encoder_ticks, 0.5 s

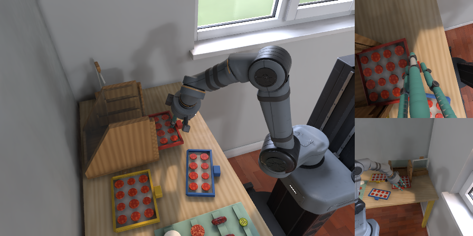R joints -16 60 12 117 -43 37 32, 438 -305 60, 6 -47 -88, -88 -43 17, 39. Torso joints 651. Base. Camera 648 413 768, -21 -71 -68, -95 30 -2
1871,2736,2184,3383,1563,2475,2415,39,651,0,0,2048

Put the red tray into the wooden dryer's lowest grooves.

1866,2671,2255,3278,1546,2538,2451,52,651,0,0,2048
